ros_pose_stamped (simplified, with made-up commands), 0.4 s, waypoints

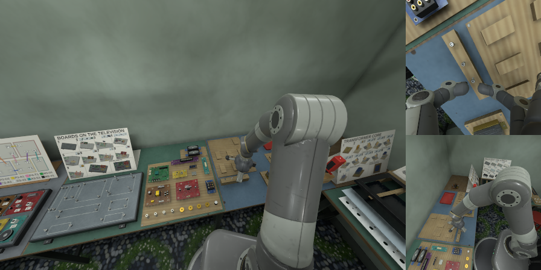R 509 38 67, 0 0 -100, 99 -14 0, 16, tips 0 -21 158, 30 125 157, 0 18 160, -30 124 157. Base. Camera 22 173 824, 72 14 -68, 20 -98 0
pose: {position: {x: 0.5086, y: 0.0375, z: 0.0665}, orientation: {x: 0.754, y: 0.657, z: -0.002, w: 0.001}}
gripper: {position: 0.0156}
thumb: {thumb_x: 0.0000, thumb_y: -0.0206, thumb_z: 0.1578}
index: {index_x: 0.0303, index_y: 0.1245, index_z: 0.1570}
middle: {middle_x: 0.0000, middle_y: 0.0183, middle_z: 0.1600}
ring: {ring_x: -0.0303, ring_y: 0.1245, ring_z: 0.1571}
base: {forward: 0.0000, left: 0.0000, turn_left: 0.000}

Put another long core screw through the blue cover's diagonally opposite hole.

pose: {position: {x: 0.5082, y: 0.0359, z: 0.0467}, orientation: {x: 0.755, y: 0.656, z: -0.001, w: 0.001}}
gripper: {position: 0.0157}
thumb: {thumb_x: 0.0000, thumb_y: -0.0205, thumb_z: 0.1579}
middle: {middle_x: 0.0000, middle_y: 0.0184, middle_z: 0.1600}
ring: {ring_x: -0.0303, ring_y: 0.1244, ring_z: 0.1571}
base: {forward: 0.0000, left: 0.0000, turn_left: 0.001}
